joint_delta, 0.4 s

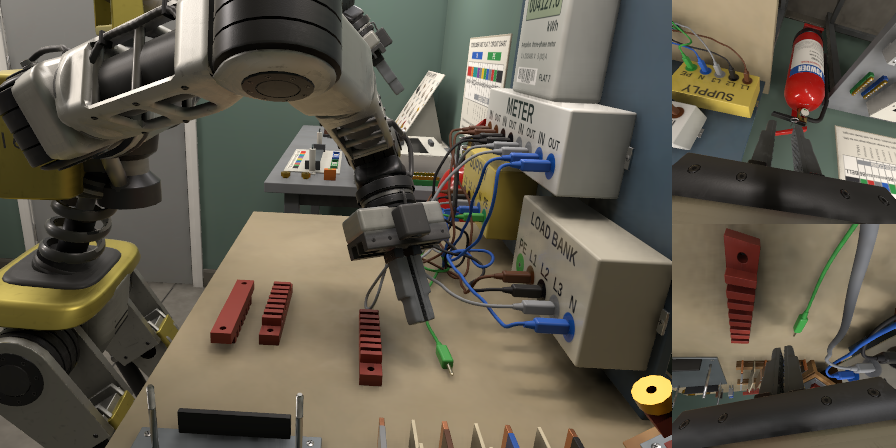R joints 113 37 -124 117 75 -95 143, 432 -261 62, 24 -56 -79, 92 40 0, 3. L joints 135 72 -109 112 89 -75 35, 482 327 266, 64 -5 -77, 8 100 0, 22. Torso joints 355. Base. Camera 306 -764 334, 5 95 -32, 100 -4 4

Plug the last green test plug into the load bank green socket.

R458455505396523500523503 L500500500500500500500500 B500500500
